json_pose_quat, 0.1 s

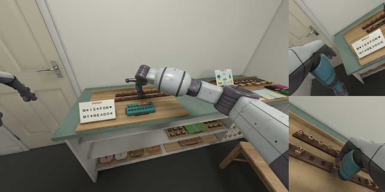R 930 -167 857, 8 -1 -100, 98 -16 9, 13, tips 21 34 154, 23 82 155, 9 55 92. L 636 333 1045, 0 0 -100, -100 0 0, 119, tips 22 14 152, 30 -130 154, 6 -130 154. Base. Head -16 31. Camera 264 -24 1252, 82 -23 -52, -27 -96 0
{"right": {"position": [0.930, -0.167, 0.857], "rotation": [0.033, 0.760, 0.648, 0.027], "gripper": 0.013, "thumb": [0.021, 0.034, 0.154], "index": [0.023, 0.082, 0.155], "middle": [0.009, 0.055, 0.092]}, "left": {"position": [0.636, 0.333, 1.045], "rotation": [0.000, 0.707, -0.707, 0.000], "gripper": 0.119, "thumb": [0.022, 0.014, 0.152], "index": [0.030, -0.130, 0.154], "middle": [0.006, -0.130, 0.154]}, "base": [0.000, 0.000, 0.000], "head": [-0.272, 0.546]}

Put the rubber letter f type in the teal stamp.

{"right": {"position": [0.930, -0.166, 0.853], "rotation": [0.033, 0.760, 0.648, 0.028], "thumb": [0.021, 0.035, 0.154], "middle": [0.009, 0.055, 0.093]}, "left": {"position": [0.637, 0.333, 1.045]}, "head": [-0.270, 0.546]}
